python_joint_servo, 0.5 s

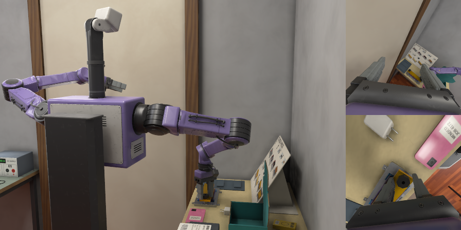R joints 58 79 91 117 48 78 146, 385 -342 851, 0 0 -100, -81 58 0, 48. L joints 146 69 53 115 132 35 -26, 533 151 1332, 54 -78 -32, -77 -61 20, 94. Torso joints 834. Base. Camera -1094 -721 1446, 93 34 -14, 34 -94 -1
right.servo_j([1.017, 1.375, 1.581, 2.035, 0.835, 1.354, 2.548])
right.gripper.move(0.048)
left.servo_j([2.555, 1.209, 0.921, 2.007, 2.304, 0.609, -0.456])
left.gripper.move(0.094)
torso.move(0.834)
base.move(0.000, 0.000, 0.000)

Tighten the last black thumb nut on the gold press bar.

right.servo_j([1.072, 1.440, 1.604, 2.110, 0.843, 1.430, 2.510])
right.gripper.move(0.080)
left.servo_j([2.556, 1.211, 0.920, 2.009, 2.303, 0.610, -0.455])
base.move(0.000, 0.000, 0.001)
